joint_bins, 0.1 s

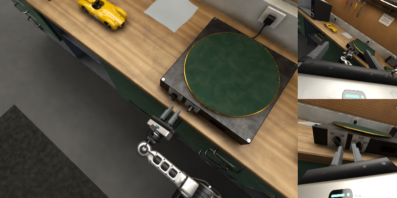R joints 16 -3 0 80 -93 -90 -121, 439 -413 916, 0 -100 1, -91 0 42, 28. L joints 81 59 -66 139 57 -30 -127, 388 19 1212, 49 -86 -14, -83 -51 20, 110. Torso joints 430. Camera 390 -212 1653, 22 -22 -95, -77 -63 -3

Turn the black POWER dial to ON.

136 128 129 117 128 128 116 65 128 128 128 128 128 128 128 255 128
